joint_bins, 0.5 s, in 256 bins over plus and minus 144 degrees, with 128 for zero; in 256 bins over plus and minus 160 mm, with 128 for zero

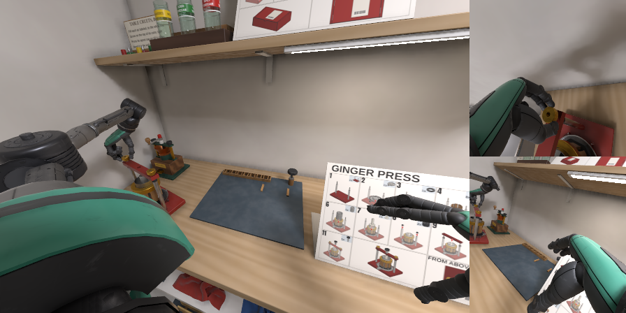R joints 65 65 -61 131 106 -29 -3, 375 1 272, -4 64 -77, 49 68 54, 96, tips 15 -12 123, 21 106 124, 4 106 125, -13 107 122, -28 104 102. L joints 63 101 -58 57 57 -102 99, 162 825 227, 0 1 -100, 83 -56 0, 24, tips 15 -27 124, 24 -66 125, 6 -68 126, -10 -40 66, -21 -39 60. Torso joints 295. Base. Head 46 26. Camera 98 67 527, 59 64 -48, 71 -70 -5

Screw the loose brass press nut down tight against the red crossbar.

128 128 128 128 128 128 128 255 128 128 128 128 128 128 128 128 128 128 128 128 128 128 128 128 132 125 133 131 132 125 15 129 113 123 127 135 126 127 137 125 128 128 124 128 128 125 128 128 128 128 128 128
